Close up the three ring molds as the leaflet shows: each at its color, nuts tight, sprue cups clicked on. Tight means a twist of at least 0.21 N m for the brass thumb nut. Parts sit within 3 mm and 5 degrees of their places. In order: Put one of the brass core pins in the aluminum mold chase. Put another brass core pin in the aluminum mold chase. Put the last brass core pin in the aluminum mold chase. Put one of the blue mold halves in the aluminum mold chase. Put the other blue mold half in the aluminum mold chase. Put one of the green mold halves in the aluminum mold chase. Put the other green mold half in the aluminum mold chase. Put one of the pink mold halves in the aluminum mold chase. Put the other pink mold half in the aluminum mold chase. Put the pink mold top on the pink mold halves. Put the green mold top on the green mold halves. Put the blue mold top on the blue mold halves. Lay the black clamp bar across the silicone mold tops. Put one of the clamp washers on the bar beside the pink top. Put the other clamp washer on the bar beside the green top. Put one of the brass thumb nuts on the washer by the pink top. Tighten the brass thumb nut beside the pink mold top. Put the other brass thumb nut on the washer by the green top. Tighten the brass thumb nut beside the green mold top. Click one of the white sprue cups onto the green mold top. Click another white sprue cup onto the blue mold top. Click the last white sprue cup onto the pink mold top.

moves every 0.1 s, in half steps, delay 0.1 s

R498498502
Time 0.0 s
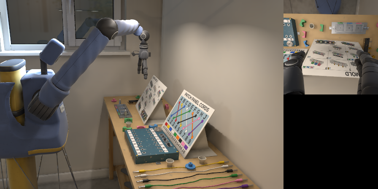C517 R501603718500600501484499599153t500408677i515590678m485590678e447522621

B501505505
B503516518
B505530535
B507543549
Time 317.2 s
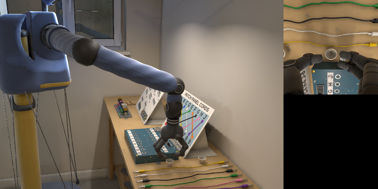C517 R533673546499600500401499484044t500466659i515532660m485532660e434542535

hold
R496498502
hold
hold
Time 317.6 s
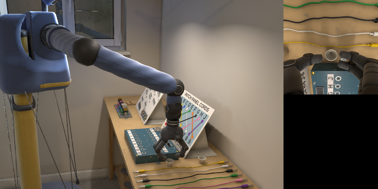C517 R533674546499600500401500484044t500466659i515532660m485532660e434542535

R498504500
R496512500
R496518500
R496520500
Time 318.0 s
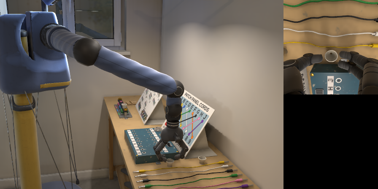C517 R533677546499600500401500484044t500466659i515532660m485532660e435542535

R496516500
R498510500
R498502502
hold
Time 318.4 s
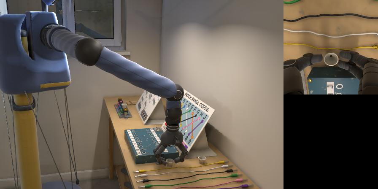C517 R533680546499600500401499484044t500466659i515532660m485532660e437542536

R496496502t500506500i500496500m500495500
Rt500507500i500489500
Rm500495500
Ri500495500m500495500
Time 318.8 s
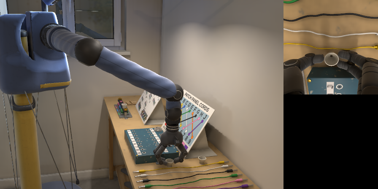C517 R532680546500600500401500484034t500471659i515527660m485528660e437542536

Rt500498500i500502500m500494500
Rt500502498i500497498m500497498
Rt500506496i500493497m500495497
Rt500506497i500494498m500497498
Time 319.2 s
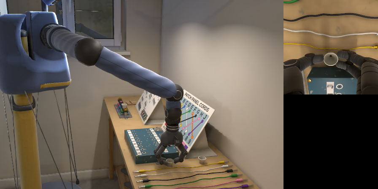C517 R533680546500600500401500484033t500470659i515526660m485525661e437542536

Rt500504498i500496499m500498499
Rt500505499i500496499m500497499
Rt500506498i500495498m500496498
hold
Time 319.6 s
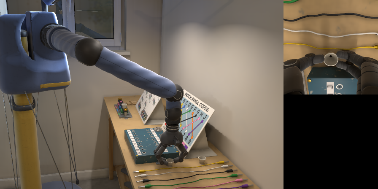C517 R533681546500600500401500484031t500471658i515524660m485526660e437542536

Rt500508498i500493498m500494498
R498494502
R498484502
R496470502
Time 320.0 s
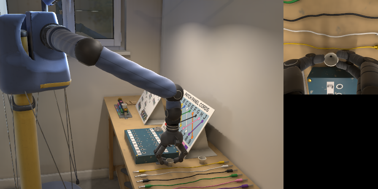C517 R533680546500600500401500484030t500472658i515524660m485525660e437542536

R492454506
R490442514
R485434526500500500500t500508497i500492497m500493498
R479436537t500509496m500492497
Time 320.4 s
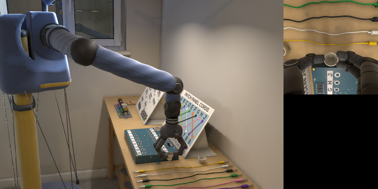C517 R532670548500600500401500484030t500472658i515524660m485525660e432542534

R475446547t500510496i500490496
R474456561t500510495m500491497
R468466581500498502500
R461472599
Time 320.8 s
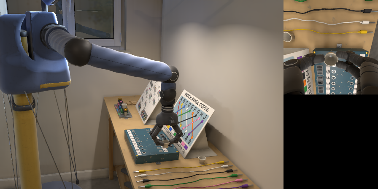C517 R527660559501600500401501484030t500472658i515523660m485525660e427542531

R455478617
R453484625e520502511
R452490631e528502515
R454492631500498502500
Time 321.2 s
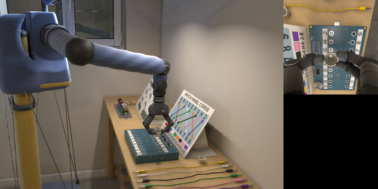C517 R519656581500600499401500484029t500473658i515523660m485525660e428541532

R452496629
R452498631
R454498629
R452498631502498502500e567490540
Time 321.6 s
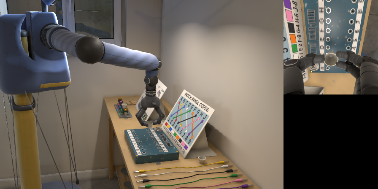C517 R508655612500600498401500483029t500473658i515523660m485525660e437540537

R454496629
R454496631
R452498631
R454498631
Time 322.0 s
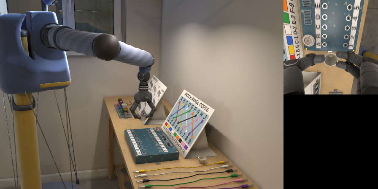C517 R499656640500600499402500482029t500473658i515523660m485525660e454538547

R454498629500498500500
R454496627
R452496631
R452498629502498502500
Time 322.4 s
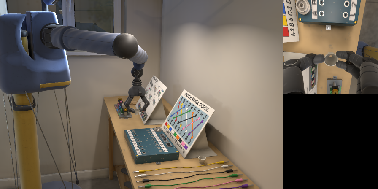C517 R490655668500600498402500481029t500473658i515523660m485525660e474539566

R454496629
R454496627
R454496629
R454498629500498500500
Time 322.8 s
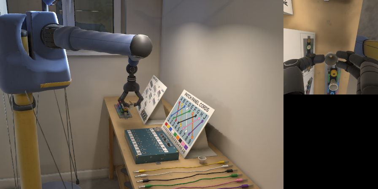C517 R480655696499600498402499481029t500473658i515523660m485525660e492541593

R452498629
R454498627t500508497i500491496m500492497
R456498625t500507498i500492497m500493498
R457502619t500506498i500493497m500494498
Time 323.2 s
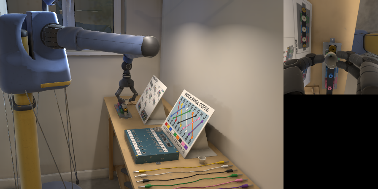C517 R472656721499600498402499480029t500473658i515523660m485525660e504545625

R465506605
R472508587502498500500t500507497
R482514565t500508497m500494497
R489520546
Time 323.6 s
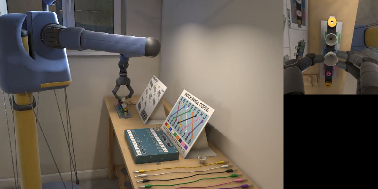C517 R464658746499600498402498479030t500472659i515523660m485525660e508549651

R493522528t500507497
R496520514e506374560
R496514506e507362552
R502504504t500508497
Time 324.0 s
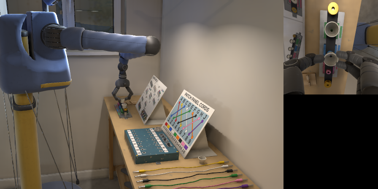C517 R463663751499600498402499479030t500472659i515523660m485525660e508547661

R500500502t500509496i500492496m500493497
Rt500508497i500492497m500494498
Rt500507497i500493497
hold
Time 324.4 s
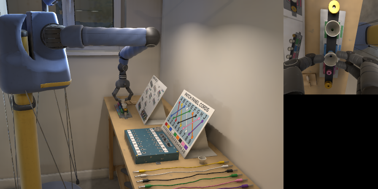C517 R463664751499600499402499479030t500472659i515523660m485525660e508535665

hold
R496496502
hold
R498500500
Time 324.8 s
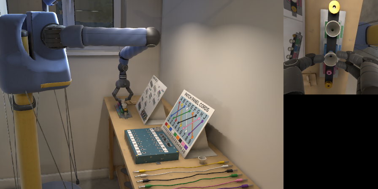C517 R463664751499600499402499479030t500472659i515523660m485525660e508535665

R498504500
R498504500
R498504502
hold
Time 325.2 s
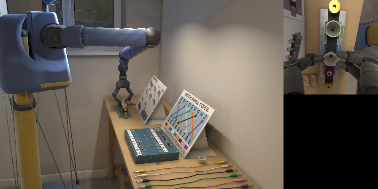C517 R464665751499600499402499479030t500472659i515523660m485525660e508535665

R496502500
R496502500
R496502500
R498504500
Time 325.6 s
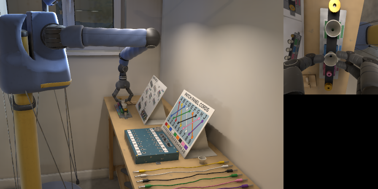C517 R463666751499600499402499479030t500472659i515523660m485525660e508536665

R498506500
R498506502
R496506502
R496504500
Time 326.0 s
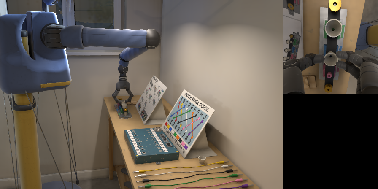C517 R464667751499600499402499479030t500472658i515523660m485525660e508537665

R498502500t500508497
R498498502t500509497i500492497m500493498
R498496502t500510496i500491496m500492497
R498494502
Rt500509496m500493497
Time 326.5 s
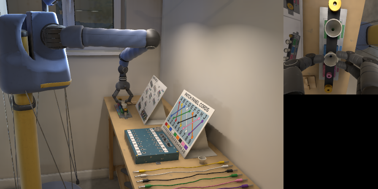C517 R464667751499600499402499479030t500472658i515523660m485525660e508538665

R498494500t500508497i500493497m500494498
Rt500509497i500492497
Rt500510496i500491496m500492497
hold
Rt500508496i500492496m500493497
Rt500503499i500497499m500497499
R496494502t500499500i500501500m500501500
Rt500498500i500502500m500502500
Rt500497500i500503500m500503500
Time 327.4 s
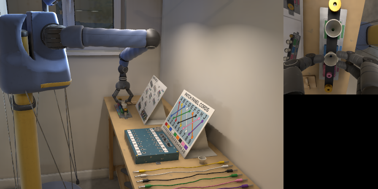C517 R464667751499600499402499479031t500472659i515524660m485525660e508537665

Rt500496500i500503500m500504500
hold
R498498500t500499500i500503500
hold
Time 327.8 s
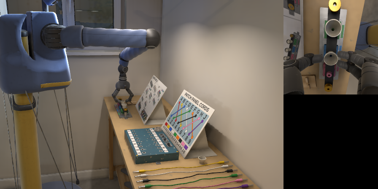C517 R463666751499600499402499479039t500467659i515528661m485530661e508537665

Rm500500499
Rt500501499
Rt500501500
R496496500
R496486500
R498476500t500498500i500503499m500502500
R502470492
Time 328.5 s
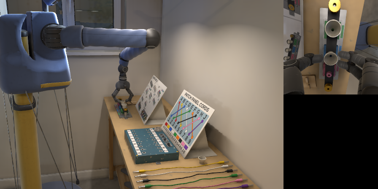C517 R463666751499600499402499479039t500468659i515530661m485530660e508536665

R505470482
R515476462i500501500
R522482443e500484424
R532482419e495480400
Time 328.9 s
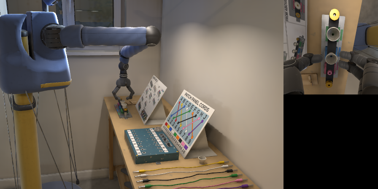C517 R465660747499600499402499479044t500466659i515532660m485532660e508533659

R541478403e489482378
R547480391500502500500e480488361
R549484385e472490353
R551484379e462492351
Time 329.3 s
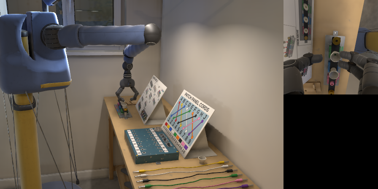C517 R474657727499600499402499479044t500466659i515532660m485532660e506529634

R551486381e454496353
R553490382e448496363
R555490380498502500500e440500364
R553490382e434506370
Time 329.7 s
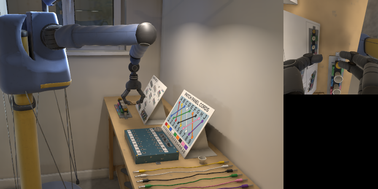C517 R486654700499600500402499480044t500466659i515532660m485532660e496527602

R551492383e431510380
R553490380e429506390
R555490382500502498500e425508398
R553492384e425512408
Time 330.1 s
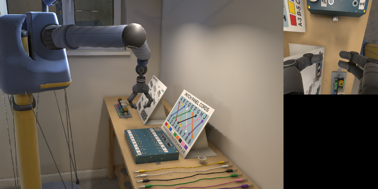C517 R496653677499600500402499480044t500466659i515532660m485532660e481528576

R551492383e428520420
R555488380e430518428
R555490378498502498500e434514438
R555490380e438518444
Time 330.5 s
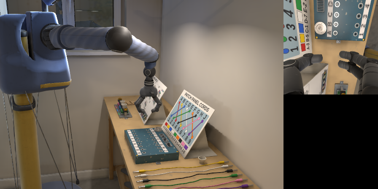C517 R510651648499600500402499481044t500466659i515532660m485532660e465531557

R553490382e445518456
R553492380
R555490382498502498500
R555490382
